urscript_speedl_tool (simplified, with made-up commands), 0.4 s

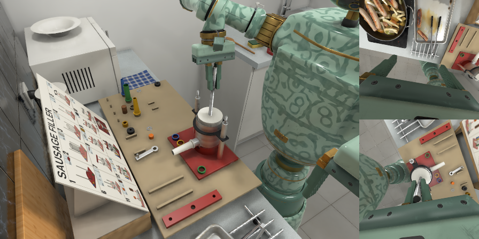R 97 390 583, 7 96 -25, -96 0 -27, 11. L 225 318 138, 0 100 0, -48 0 87, 110. Base. Camera 730, -1 67 74, 100 1 0

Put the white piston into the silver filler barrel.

right: speedl(in_tool([-0.035, 0.002, 0.129, 0.00, 0.00, 0.00]), a=5)
right: rq_move(255)
left: speedl(in_tool([0.000, 0.000, 0.000, 0.00, 0.00, 0.00]), a=5)
left: rq_move(0)
set_base([0.000, 0.000, 0.000])
